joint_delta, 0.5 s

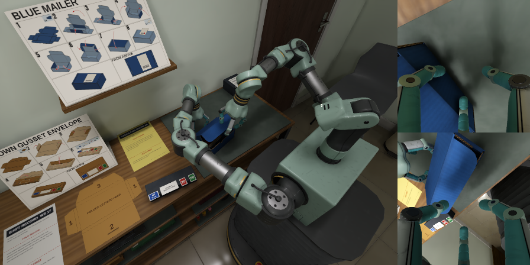R joints 119 13 -89 110 -97 91 66, 389 60 213, 14 22 -97, -99 -7 -15, 63, tips 0 -39 147, 35 20 147, -34 20 147. L joints 94 15 -91 66 -122 114 17, 594 89 56, -5 -1 -100, 100 7 -5, 75, tips 0 45 146, 40 -23 146, -39 -23 146. Torso joints 288. Base. Camera 9 487 862, 52 -36 -77, -63 -77 -6

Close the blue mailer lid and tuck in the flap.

R506403402298514582329499t500500500i500500500m500500500 L500503502512499500509501t500500500i500500500m499500501 B500500500
